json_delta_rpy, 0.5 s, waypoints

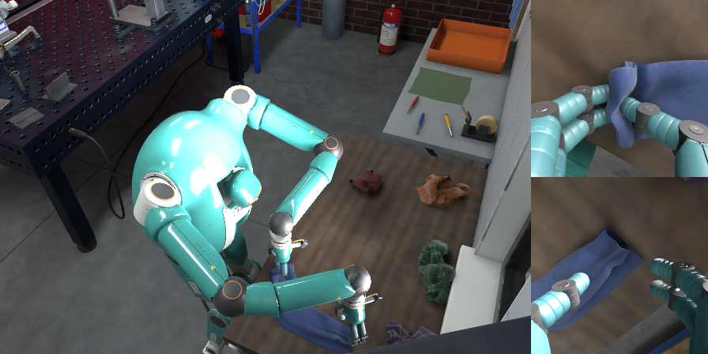R 560 -202 880, 1 0 -100, 71 -71 0, 58, tips 0 -38 146, 12 37 147, -12 37 147. L 291 -48 796, 0 0 -100, 55 -84 0, 3, tips 0 8 140, 12 -12 143, -12 -11 143. Base. Camera 658 -836 2078, -33 63 -70, 91 42 -4

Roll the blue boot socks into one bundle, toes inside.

{"right": {"position": {"x": -0.1, "y": -0.2, "z": -0.7}, "rotation": {"roll": 0.0, "pitch": 0.0, "yaw": -0.2}, "grip": 0.45, "thumb": {"thumb_x": 0.0, "thumb_y": -0.3, "thumb_z": -0.1}, "index": {"index_x": 0.0, "index_y": 0.2, "index_z": -0.1}, "middle": {"middle_x": 0.0, "middle_y": 0.0, "middle_z": -0.1}}, "left": {"position": {"x": 1.8, "y": -3.0, "z": -0.3}, "grip": 0.15, "thumb": {"thumb_x": 0.0, "thumb_y": 10.6, "thumb_z": 6.5}, "index": {"index_x": 0.0, "index_y": -5.6, "index_z": 4.3}, "middle": {"middle_x": 0.0, "middle_y": -7.0, "middle_z": 4.1}}, "base": {"forward": 0.0, "left": -0.3, "turn_left": 0.0}}
